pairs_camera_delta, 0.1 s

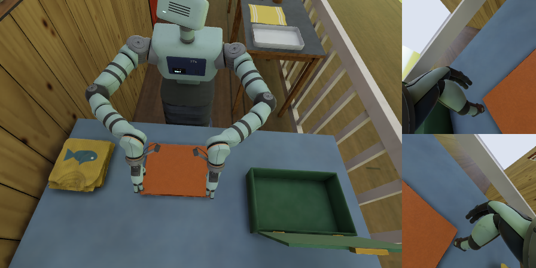R -235 190 805, -5 45 89, -5 89 -46, 48, tips 13 9 104, 18 69 105, 3 69 105. L 33 213 807, -5 45 89, 4 -89 45, 48, tips 13 -9 105, 18 -69 106, 3 -69 105. Base. Camera 1697, 5 -53 -85

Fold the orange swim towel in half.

R: position x=-2 y=+2 z=+1 rotation rx=+0.1 ry=+0.1 rz=-0.1 grip=+1 thumb thumb_x=+0 thumb_y=+0 thumb_z=+0 index index_x=+0 index_y=+0 index_z=+0 middle middle_x=+0 middle_y=+0 middle_z=+0 | L: position x=-3 y=+2 z=+0 rotation rx=+0.1 ry=+0.1 rz=-0.1 grip=+1 thumb thumb_x=+0 thumb_y=-1 thumb_z=+0 index index_x=+0 index_y=+0 index_z=+0 middle middle_x=+0 middle_y=+0 middle_z=+0 | base forward=-9 left=+8 turn_left=+0.1
